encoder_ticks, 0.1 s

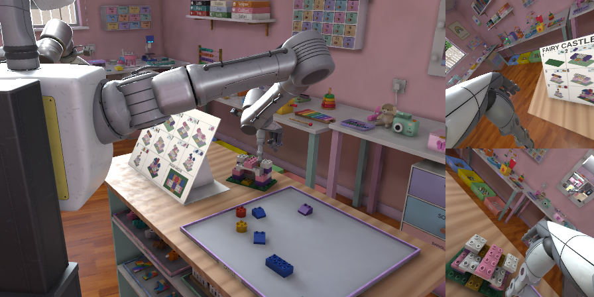R joints 82 91 -116 116 37 -47 104, 594 -512 113, 0 0 -100, 86 -51 0, 73, tips 9 -10 133, 16 112 134, 6 47 82, -11 43 71. L joints 77 55 -56 137 62 -102 92, 552 107 315, 0 0 -100, -100 0 0, 104, tips 9 10 133, 25 -112 135, 6 -113 135, -11 -113 131. Torso joints 715. Base. Camera -726 -490 634, 93 10 -36, 10 -99 0
2986,3085,724,3366,2465,1515,3234,73,9,-10,133,16,112,134,6,47,82,-11,43,71,2923,2670,1414,3612,2756,888,3095,104,9,10,133,25,-112,135,6,-113,135,-11,-113,131,715,0,0,2048

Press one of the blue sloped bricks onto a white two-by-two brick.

2986,3085,724,3366,2465,1515,3234,73,9,-10,134,16,112,135,6,47,81,-11,43,71,2923,2670,1414,3612,2756,888,3095,104,9,10,133,25,-112,135,6,-113,135,-11,-113,131,715,0,0,2048
